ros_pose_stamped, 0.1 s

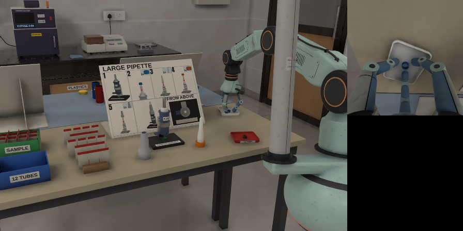R 635 181 18, 1 0 -100, 12 99 0, 31, tips 0 -23 146, 20 12 146, -20 11 147. Base. Camera -902 531 555, 94 -5 -35, -5 -100 1
pose: {position: {x: 0.6355, y: 0.1805, z: 0.0185}, orientation: {x: 0.061, y: 0.998, z: 0.001, w: 0.007}}
gripper: {position: 0.0307}
thumb: {thumb_x: 0.0000, thumb_y: -0.0233, thumb_z: 0.1464}
index: {index_x: 0.0202, index_y: 0.0119, index_z: 0.1461}
middle: {middle_x: -0.0202, middle_y: 0.0115, middle_z: 0.1466}
base: {forward: 0.0000, left: 0.0000, turn_left: 0.000}

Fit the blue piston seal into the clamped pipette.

pose: {position: {x: 0.6354, y: 0.1807, z: 0.0164}, orientation: {x: 0.061, y: 0.998, z: 0.001, w: 0.006}}
gripper: {position: 0.0233}
thumb: {thumb_x: 0.0000, thumb_y: -0.0193, thumb_z: 0.1464}
index: {index_x: 0.0172, index_y: 0.0100, index_z: 0.1461}
middle: {middle_x: -0.0162, middle_y: 0.0095, middle_z: 0.1466}
base: {forward: -0.0001, left: 0.0000, turn_left: 0.000}
